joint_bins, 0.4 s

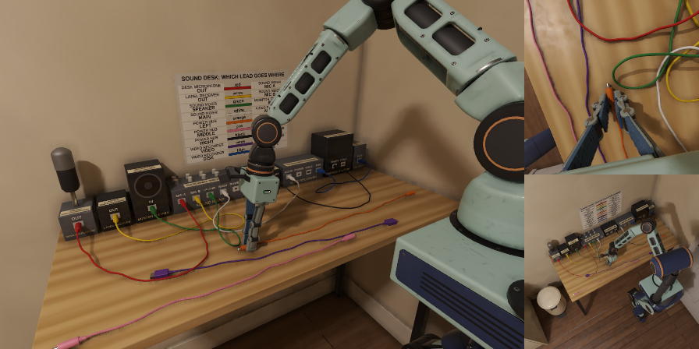R joints 5 48 43 114 -46 30 -21, 420 265 22, 1 18 -98, 100 -4 0, 12. Torso joints 316. Base. Camera -136 512 437, 83 -43 -36, -46 -89 -2

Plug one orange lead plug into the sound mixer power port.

138 112 136 122 150 142 139 13 128 128 128 128
